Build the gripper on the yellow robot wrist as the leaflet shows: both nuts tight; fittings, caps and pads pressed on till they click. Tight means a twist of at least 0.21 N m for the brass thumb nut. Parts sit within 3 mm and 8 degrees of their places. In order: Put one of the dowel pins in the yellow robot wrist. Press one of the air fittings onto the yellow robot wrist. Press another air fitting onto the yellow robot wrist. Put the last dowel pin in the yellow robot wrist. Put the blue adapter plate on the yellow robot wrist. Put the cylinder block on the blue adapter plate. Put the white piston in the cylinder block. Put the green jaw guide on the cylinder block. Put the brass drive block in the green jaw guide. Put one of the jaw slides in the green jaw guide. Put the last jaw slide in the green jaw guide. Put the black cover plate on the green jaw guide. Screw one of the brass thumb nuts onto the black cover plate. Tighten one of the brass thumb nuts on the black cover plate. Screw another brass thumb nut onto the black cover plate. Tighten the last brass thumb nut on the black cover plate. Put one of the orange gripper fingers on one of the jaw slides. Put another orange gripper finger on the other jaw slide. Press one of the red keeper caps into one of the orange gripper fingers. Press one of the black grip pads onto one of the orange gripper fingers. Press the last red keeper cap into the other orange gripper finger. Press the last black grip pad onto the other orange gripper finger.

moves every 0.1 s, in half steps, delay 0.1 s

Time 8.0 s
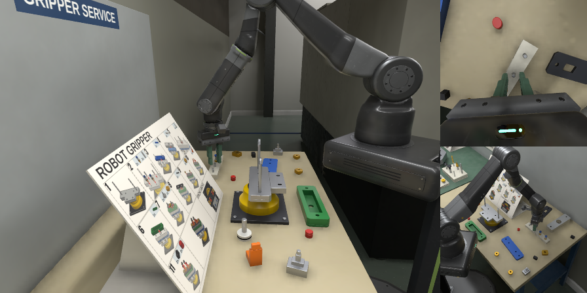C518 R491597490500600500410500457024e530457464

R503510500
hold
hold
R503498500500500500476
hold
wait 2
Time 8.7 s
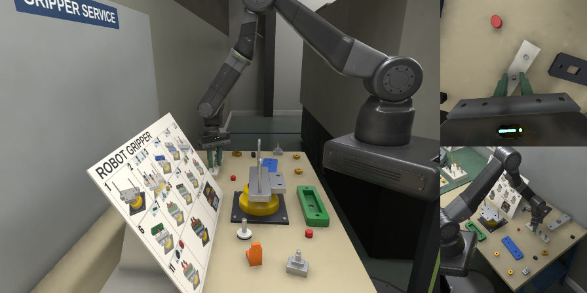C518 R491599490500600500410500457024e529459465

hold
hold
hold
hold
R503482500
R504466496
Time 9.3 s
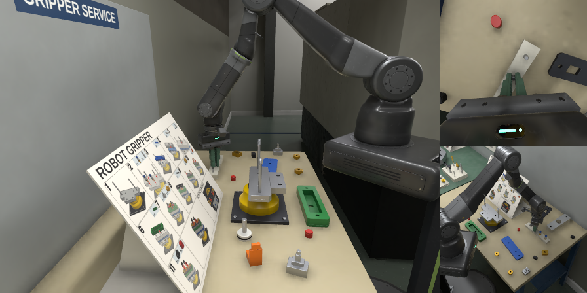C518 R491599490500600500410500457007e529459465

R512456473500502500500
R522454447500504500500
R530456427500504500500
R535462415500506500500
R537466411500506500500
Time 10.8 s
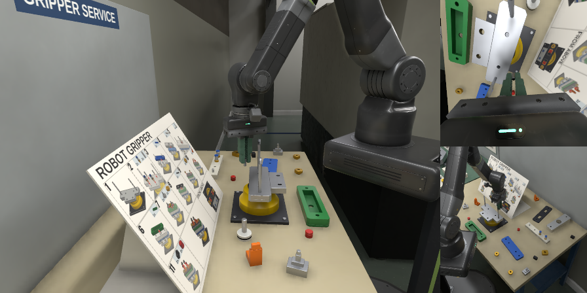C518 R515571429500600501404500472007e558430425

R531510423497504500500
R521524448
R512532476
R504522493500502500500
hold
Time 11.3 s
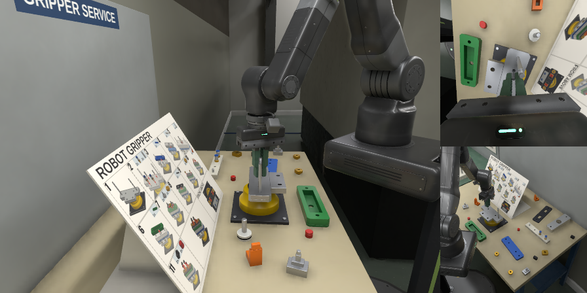C518 R522575411500600500403500475007e560432414

hold
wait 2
R500500503
R499502504
hold
hold
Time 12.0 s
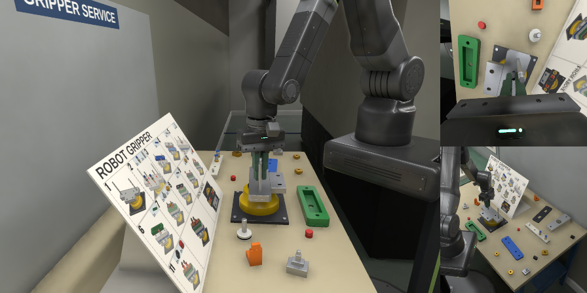C518 R522576412500600500403500476007e559432413

hold
R501500501
R501506501
R501510501
R501510501
R501510501
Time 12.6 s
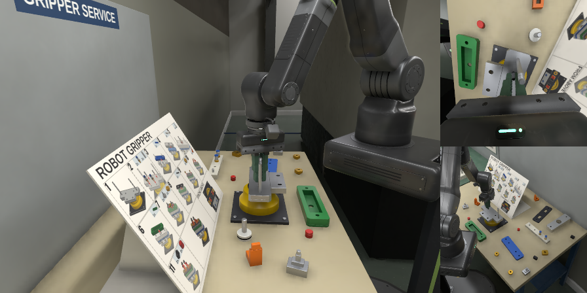C518 R522577412500600500403500476007e558433413

R501510501
R501510501
R501510501
R501508501
R501504501
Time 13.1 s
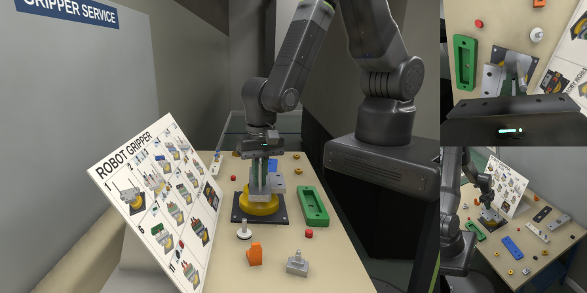C518 R522580412500600500403500476007e556436411

hold
hold
hold
R501500501500500500511
hold
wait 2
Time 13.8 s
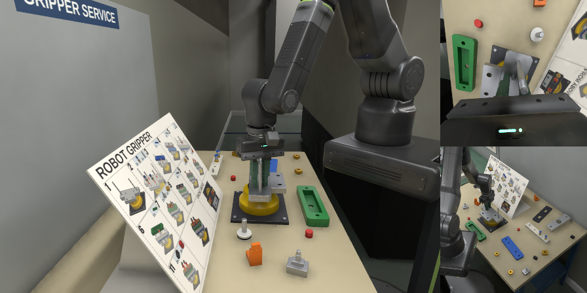C518 R522581412500600500403500476018e556436411

R501496501
R501482501
R499466507500498500500
R490460534500494500500
R481464564500490500500
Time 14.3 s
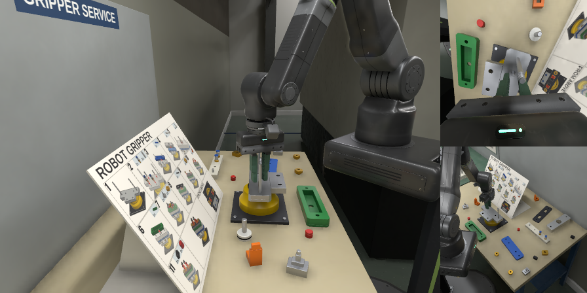C518 R522576413500600501403500475018e558433413

R472482589500488500500
R469500600500486500513
R467510603500482500500
R467514603500480500500
R468516604500480500500
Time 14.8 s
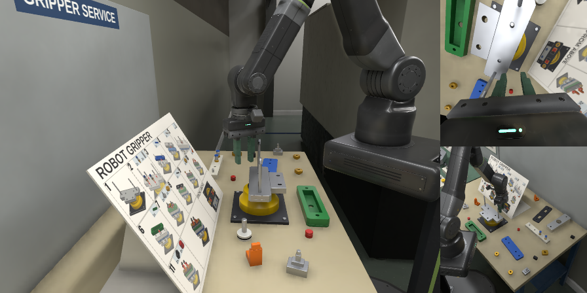C518 R513574438500600500408500461031e554432429

R468516604501480501500
R468516604501480501500
R470516603501480501500
R470516603501480501500
R470514603503482500500
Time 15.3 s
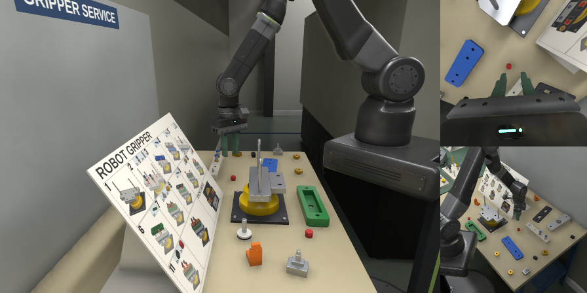C518 R504579467500600499417499444031e545438447

R467514603501482499500
R468516602500482500500
R471522596501484501500
R473526587501486501500
R482532563501490501500
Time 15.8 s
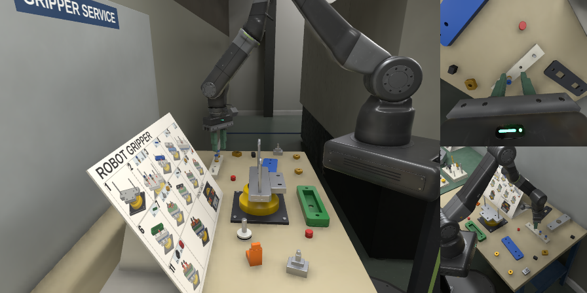C518 R495584495500600500427500431031e538447465

R491532536501494501500
R498518514
hold
hold
hold
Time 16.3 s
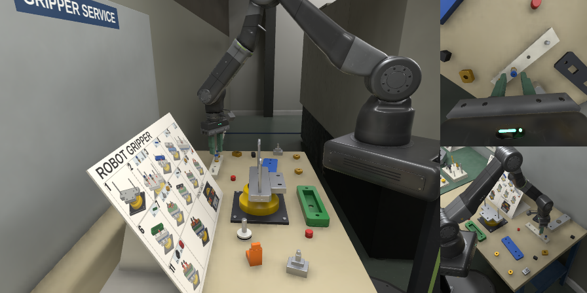C518 R493590502500600500430500428031e535454472

hold
hold
hold
R503498497
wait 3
R503510500
R504522501
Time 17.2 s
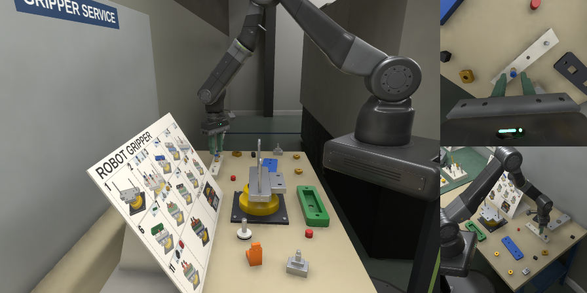C518 R493590502500600500430500428031e535454471

R503528500
R503524500500500500500
R503514500
hold
hold
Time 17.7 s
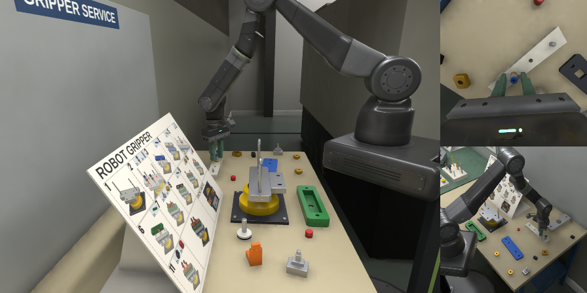C518 R493596502500600500430500428031e532458473

R501498499500500500469
hold
hold
hold
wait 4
R503482500
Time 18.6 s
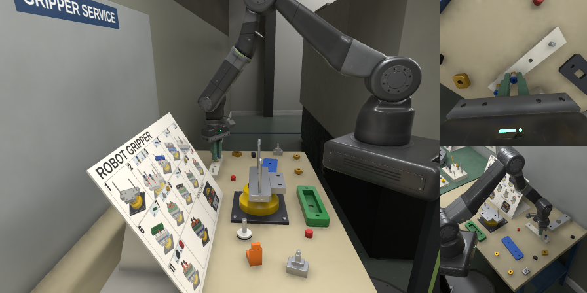C518 R493596502500600500430500428014e532458472

R506462497
R518446475500498500500
R531438452500494500500
R539434435500492500500
R546436425500490500500
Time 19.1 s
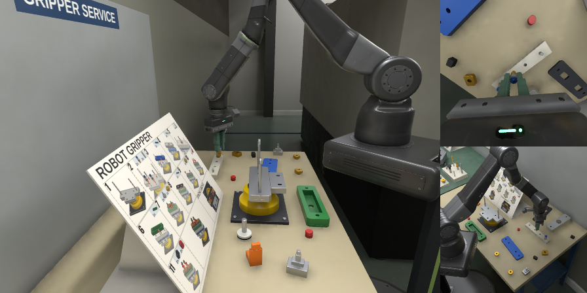C518 R497584495500600500432500426014e538449468

R548438422499490499500
R548440422499490499500
R548440422499488499500
R548440422500488500500
R548440422500490500500
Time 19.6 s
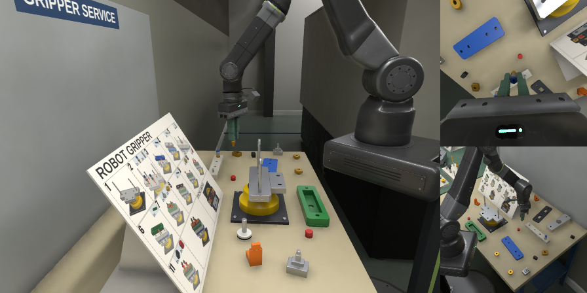C518 R510567473500600500440500420014e553431453

R550440420499488499500
R548438422499488499500
R548440422499488499500
R550444420499488499500
R550454418499490501500
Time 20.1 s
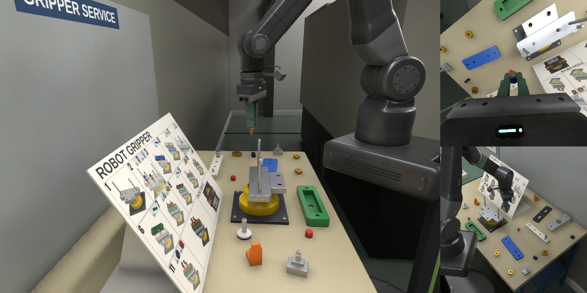C518 R523550451500600501450501414014e575418441

R551476413499490501500
R552504415499488499500
R542546432499490499500
R529580451499490499500
R517594470499492499500
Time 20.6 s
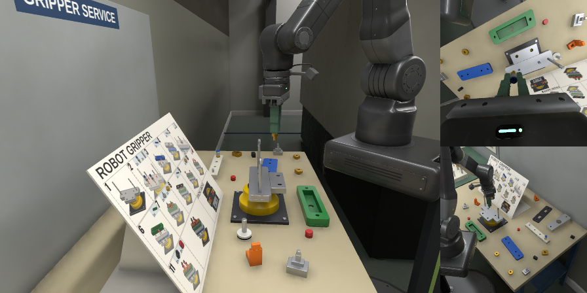C518 R536553430500600501458501409014e587415433

R509592484497494500500
R505574494
R503550500
R501524501
R501506501
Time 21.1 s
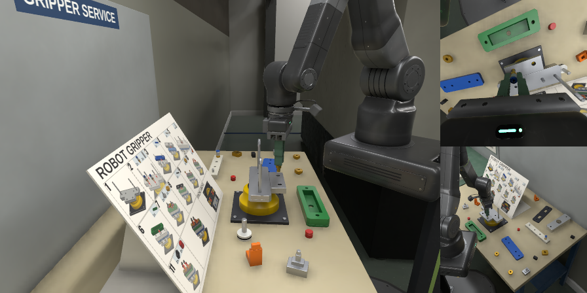C518 R538572426500600500462500408014e566425422

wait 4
R500500503
hold
hold
hold
R501502501
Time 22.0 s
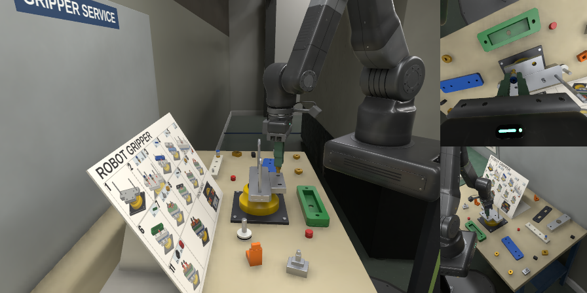C518 R537573427500600500462500408014e565426422

R501506501
R501510501501498501500
R501510501
R501510501500500500500
R501510501
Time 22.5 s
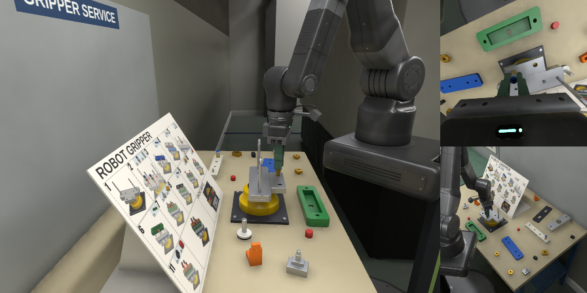C518 R538575427500600500463500407014e563427420

R501510501
R501510501
R501506501
hold
hold
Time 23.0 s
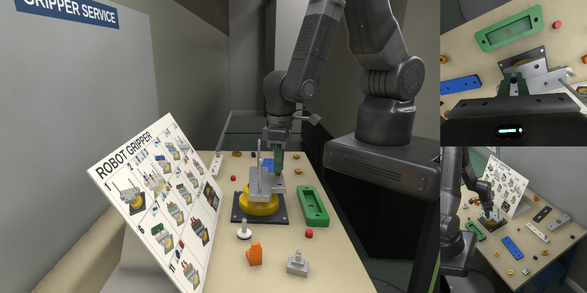C518 R537578427500600500463500407014e561430419

R501506501
R501514501
R501520501
R501522501
R501516501
R501516501
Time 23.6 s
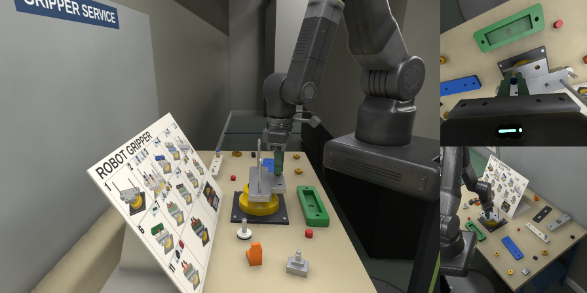C518 R537579427500600500463500407014e559431419

hold
hold
R501508501
R501502501500500500511
R501500501
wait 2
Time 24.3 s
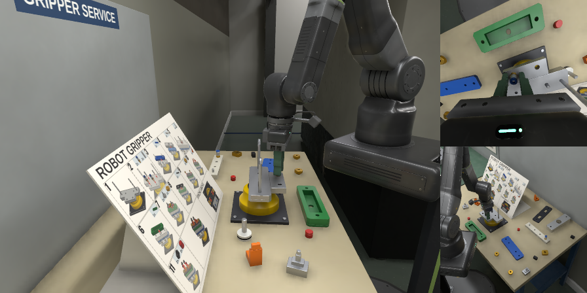C518 R537579427500600500462500407025e559431419

R501496501
R501482501
R501464501
R500442506
R498422511500498500500
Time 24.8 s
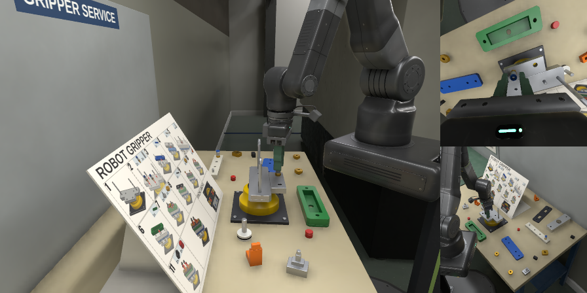C518 R537573427500600500463500407025e563428420

R488412527500496500500
R479416546500494500506
R466442569501492499500
R458472586501492499500
R454500594500492500500
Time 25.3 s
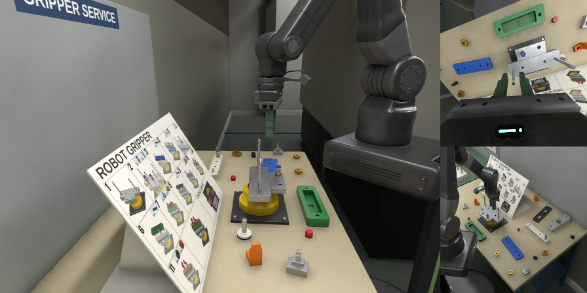C518 R531554439500600500468500405025e581417434

R454522596500492500500
R455534595501490499500
R455540592503490500500
R456544591501490501500
R458544592501490501500
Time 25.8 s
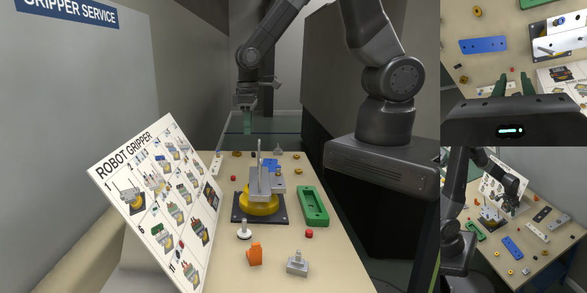C518 R519561465500600500476500403031e566423446

R458544592501490501500
R458544592501492501500
R456542591500492500500
R458542589500490500500
R459544591501492501500
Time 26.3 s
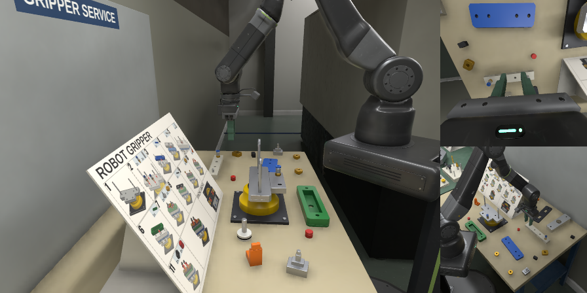C518 R506572490501600499485499401031e550435461

R459544588501492501500
R462546582501492501500
R466548575501494501500
R478546553501496501500
R490538529
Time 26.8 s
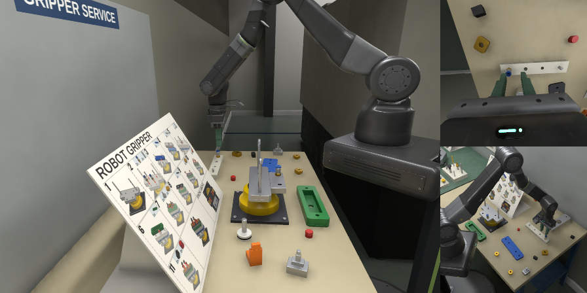C518 R495585512500600499492499400031e539451476

R496520510501498501500
hold
hold
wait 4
R504498498
hold
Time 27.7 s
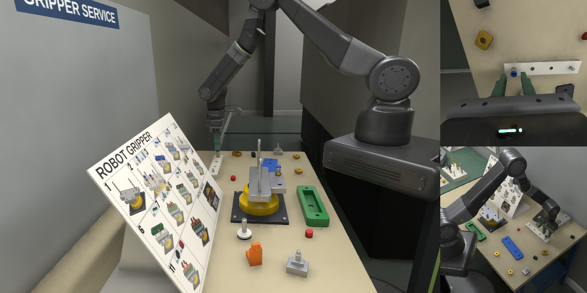C518 R494590514500600500493500400031e536456479

R501498499
hold
R503506500
R503516500
R503524500
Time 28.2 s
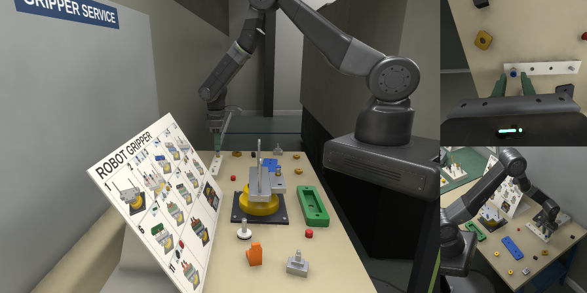C518 R494590514500600500493500400031e536456479

R503528500
R503520500
R503508500
hold
hold
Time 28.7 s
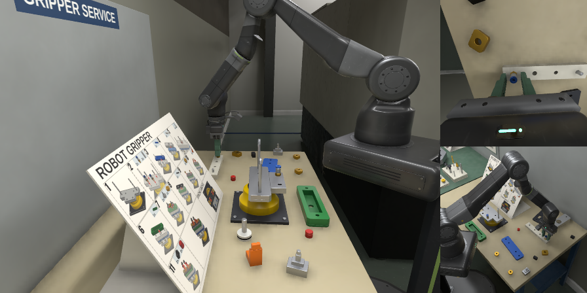C518 R494596514500600500493500400031e533460480

R500498500500500500469
hold
hold
hold
hold
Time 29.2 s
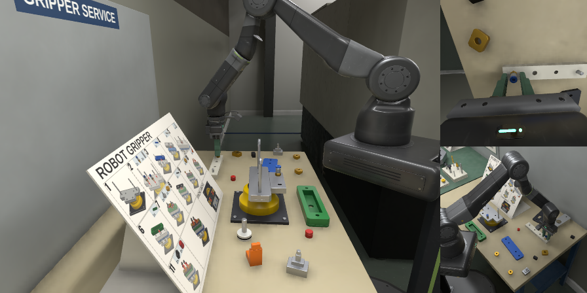C518 R494596514500600500493500400016e533460480

R503498500
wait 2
R503482500
R507466496
R522456477500498500500
R541454456500494500500
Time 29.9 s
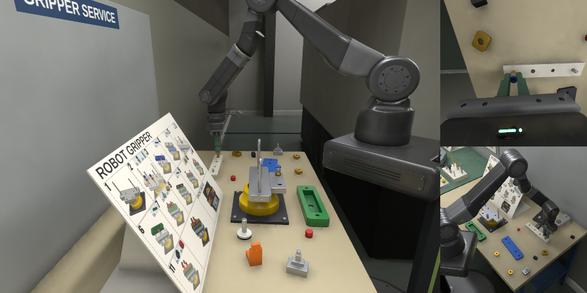C518 R495591514500600500493500400014e535457480

R556458440500492500500
R563464430500490500500
R564468426500488500500
R565470424499488499500
R562470421499488499500
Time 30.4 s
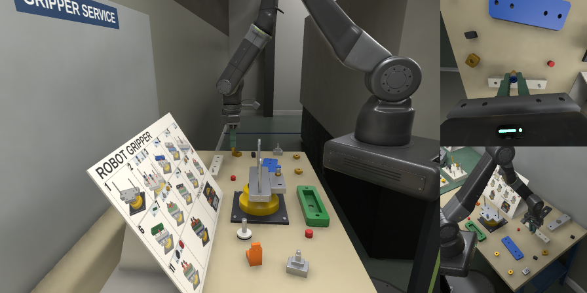C518 R510581495500600501502501400014e544442469

R558468420499488499500
R555468417500488500500
R554468416500488500500
R548468413499486499500
R542468411497486500500
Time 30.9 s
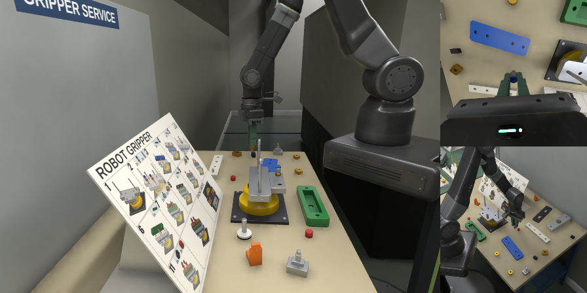C518 R526573473500600501514501401014e555430454

R538468410497488500500
R532468407500488500500
R522468406500486500500
R516470403499486499500
R509474402499488499500
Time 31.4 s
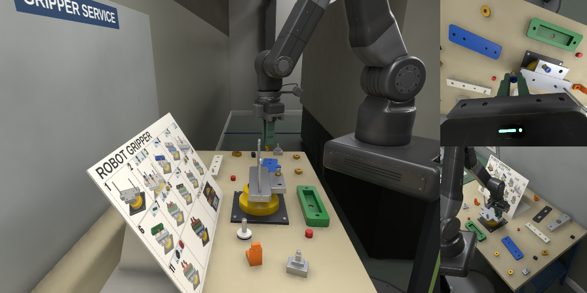C518 R534564447500600501527501404014e569421438

R505478401497488500500
R504488399497490500500
R502504401499490499500
R501530416499490499500
R501552438497492500500
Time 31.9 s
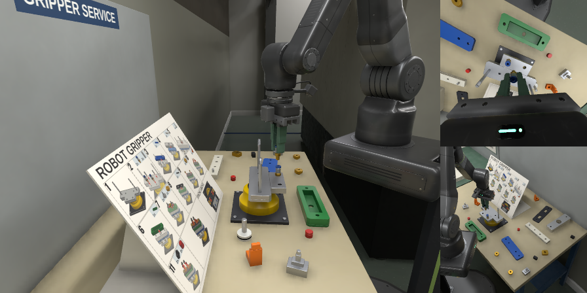C518 R535562420500600501537501407014e577420424

R500554465
R500542486
R500522497
hold
R501500501
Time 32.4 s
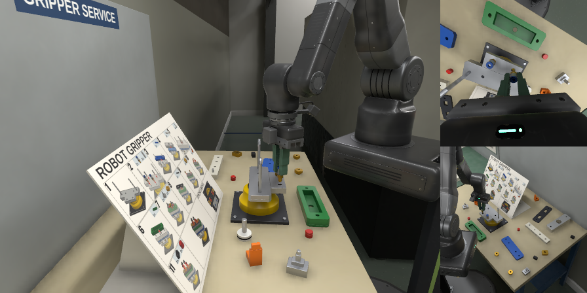C518 R535573413500600500539500408014e568427414

hold
hold
hold
R500500503
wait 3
R500502503
R500506503
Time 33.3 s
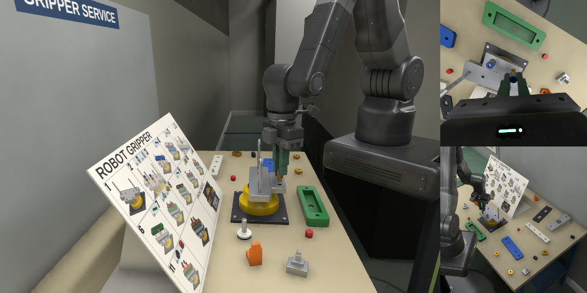C518 R535573413500600500539500408014e567427414

R501508501
R501510501
R501510501
R501510501501500501500
R501510501
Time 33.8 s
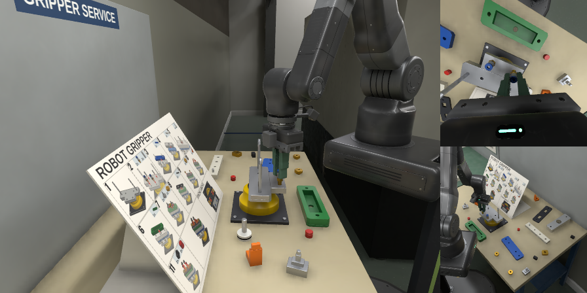C518 R535575413500600500539500408014e565429412

R501510501500500500500
hold
hold
R501500501
R501506501
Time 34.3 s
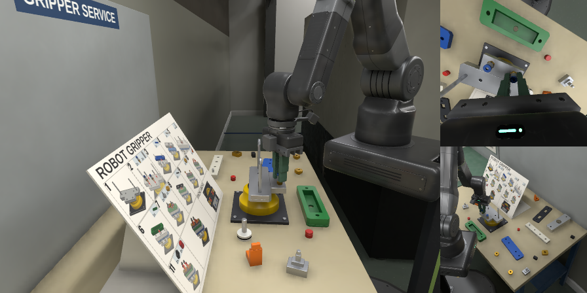C518 R535577413500600500539500408014e563431411

R500514503
R499520501
R501524501
R501520501
hold
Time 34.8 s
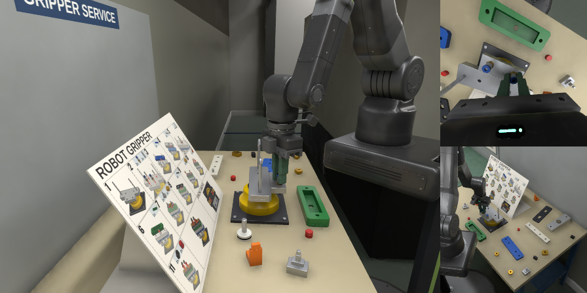C518 R535579413500600500539500408014e562432410

hold
R501508501
R501502501500500500511
R501500501
hold
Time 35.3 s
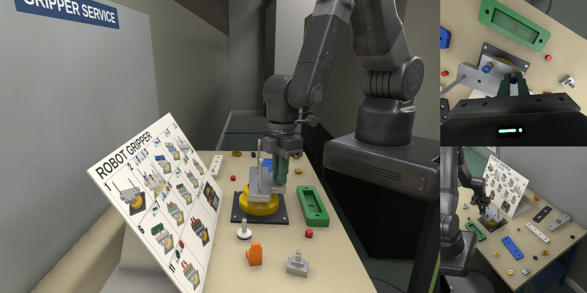C518 R535579413500600500539500408014e562432410

hold
hold
hold
R500496503
R500484503
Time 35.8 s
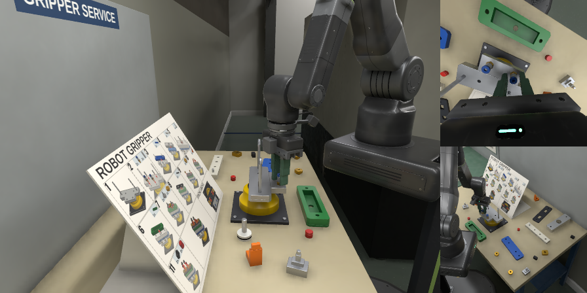C518 R535579413500600500539500408025e562432410

R500468503
R493452513500498500500
R483444530500496500500
R464458554500494500500
R447480574500490500500
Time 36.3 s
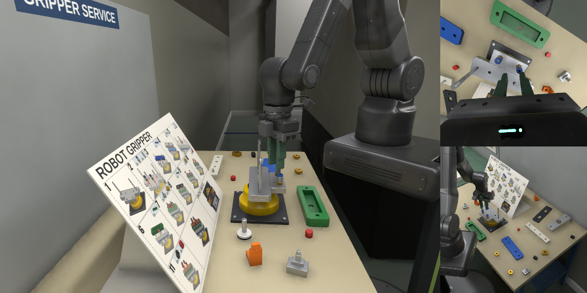C518 R532568417499600500541500409025e569425418

R442500583501486499500
R443512584501486499500
R443520584500486500500
R443524584501484501500
R443526584501484501500
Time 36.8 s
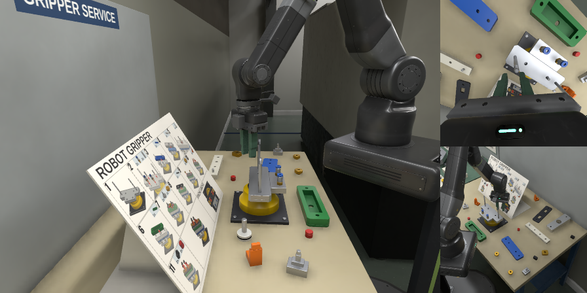C518 R516570440500600500553499415025e559428431

R445526583501484501500
R445528580501484501500
R445530580500486500500
R446536578500486500500
R449542575501486501500
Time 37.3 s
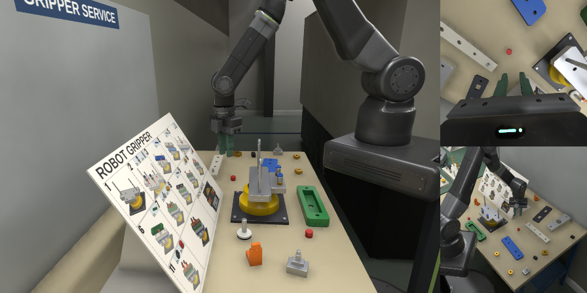C518 R500578462501600499565499424025e545438444

R454548567501488501500
R462554555501490501500
R477550536501494501500
R491540516
R499522504
